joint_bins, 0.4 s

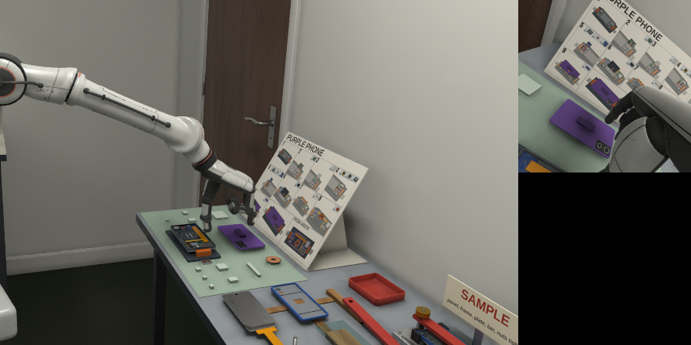R joints 18 17 96 0 33 -20, 714 -172 851, 5 0 -100, 98 -21 4, 69, tips 21 5 177, 22 129 178, 9 61 106, -14 57 94, -31 56 85. Torso joints 308. Base. Camera -102 -1286 1395, 61 75 -28, 79 -61 8

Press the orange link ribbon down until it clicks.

127 122 134 128 129 129 83 129 138 126 128 116 124 128 128 128 128 128 128 128 128 128 128 128 128 128
